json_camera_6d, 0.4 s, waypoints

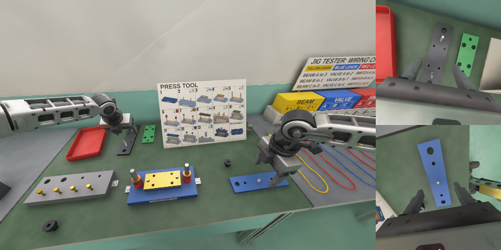R 265 162 442, 0 78 63, 14 62 -77, 74. L -293 33 613, -5 48 87, 99 -7 9, 74. Base. Camera 477, 0 -78 -62
{"right": {"position": [0.265, 0.162, 0.442], "rotation": [0.991, -0.086, 0.107, 0.138, 0.620, -0.773], "gripper": 0.074}, "left": {"position": [-0.293, 0.033, 0.613], "rotation": [-0.102, -0.873, 0.476, 0.994, -0.067, 0.090], "gripper": 0.074}, "base": [0.000, 0.000, 0.000]}

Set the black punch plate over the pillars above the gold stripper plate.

{"right": {"position": [0.264, 0.163, 0.443], "rotation": [0.990, -0.086, 0.108, 0.138, 0.619, -0.773], "gripper": 0.074}, "left": {"position": [-0.302, 0.037, 0.639], "rotation": [-0.048, -0.894, 0.445, 0.999, -0.031, 0.044], "gripper": 0.074}, "base": [0.000, 0.000, 0.000]}
